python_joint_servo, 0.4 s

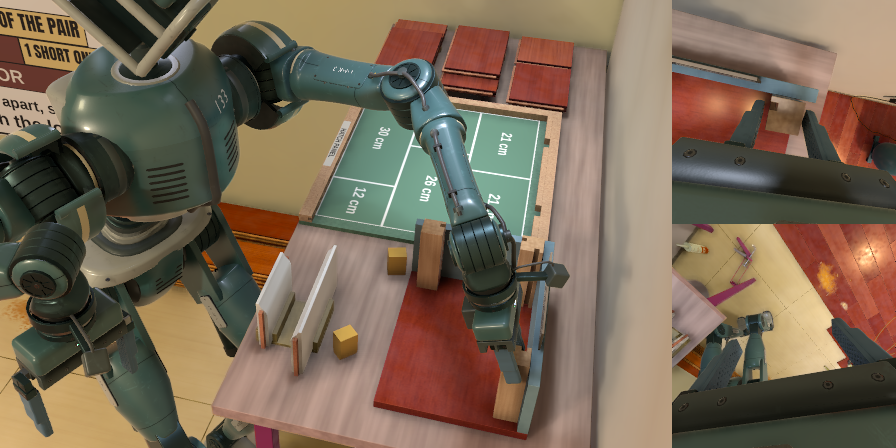R joints 139 79 -114 116 -71 108 -142, 342 -370 240, 0 0 -100, 0 -100 0, 110. L joints 104 5 -116 52 97 -73 71, 655 91 129, 31 15 -94, 43 -90 0, 47. Torso joints 341. Base. Camera 958 -643 1012, -50 58 -65, 76 65 0
right.servo_j([2.421, 1.376, -1.983, 2.022, -1.239, 1.885, -2.477])
right.gripper.move(0.110)
left.servo_j([1.824, 0.095, -2.028, 0.909, 1.698, -1.273, 1.244])
left.gripper.move(0.047)
torso.move(0.341)
base.move(0.000, 0.000, 0.000)

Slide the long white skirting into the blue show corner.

right.servo_j([2.420, 1.378, -1.984, 2.025, -1.241, 1.884, -2.476])
left.servo_j([1.836, 0.095, -2.018, 0.904, 1.703, -1.291, 1.235])
left.gripper.move(0.048)
